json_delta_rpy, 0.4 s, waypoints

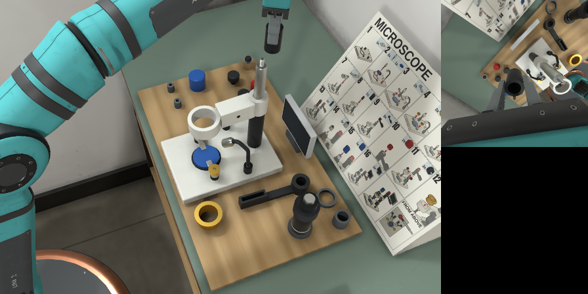R 684 370 296, 0 0 -100, -32 -95 0, 33. Camera 488 -284 864, 8 57 -82, 99 -14 -1

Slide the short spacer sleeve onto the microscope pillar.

{"arm": {"position": {"x": -33.2, "y": -62.9, "z": 68.9}, "rotation": {"roll": 0.1, "pitch": 0.0, "yaw": -10.0}, "grip": 0.21}}
